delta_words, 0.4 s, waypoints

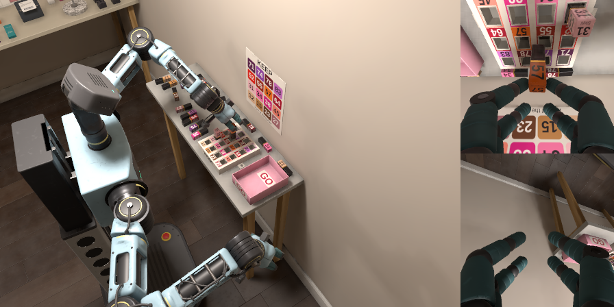R 60 1042 471, 28 88 37, -80 0 60, 27, tips 19 -22 131, 19 21 131, -19 21 131, -19 -21 131. L -22 1092 1023, 45 86 25, -48 0 87, 18, tips 19 17 131, 19 -17 131, -19 -16 131, -19 16 131. Base. Camera 1228, -3 78 62, 100 4 0

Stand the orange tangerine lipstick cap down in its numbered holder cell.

R right 0 open 1t500500500i500500500m500500500r500500500 L right 5 down 1 near 15 cw 32 tipright 2 close 15t500499500i500502500m500500500r500500500 B500500500
